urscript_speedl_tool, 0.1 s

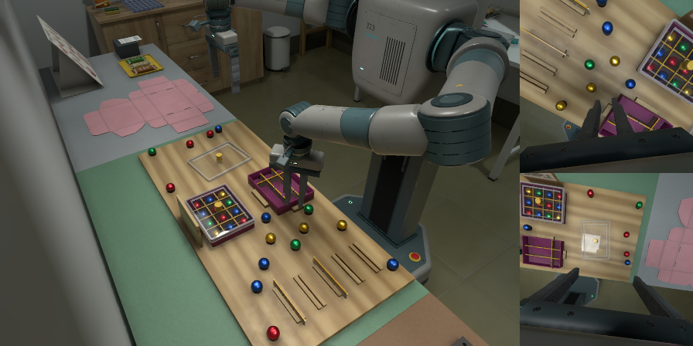R -127 525 1090, 0 100 0, -52 0 85, 128. L 74 703 717, -1 100 0, -95 -1 32, 26. Base. Camera 791, -2 64 77, 100 3 0

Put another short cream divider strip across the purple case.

speedl(in_tool([0.000, 0.000, 0.000, 0.00, 0.00, 0.00]), a=5) # right
rq_move(0) # right
speedl(in_tool([0.148, -0.095, -0.001, 0.06, 0.05, -0.65]), a=5) # left
rq_move(203) # left
set_base([0.000, 0.000, 0.00])
